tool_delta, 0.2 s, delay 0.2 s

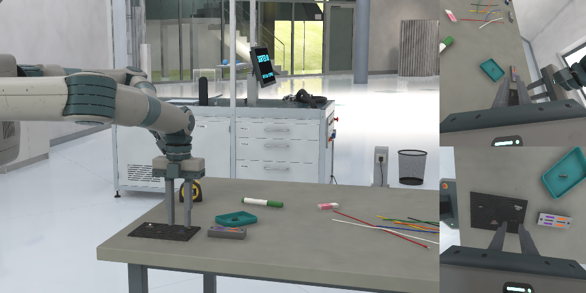R -110 464 1486, -1 100 -1, 96 0 -28, 33. L -66 365 1627, 55 53 -65, -21 -67 -71, 19. Camera 507, 0 18 98, 100 1 0

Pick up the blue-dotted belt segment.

R500500502499501500500 L500500500500500500500
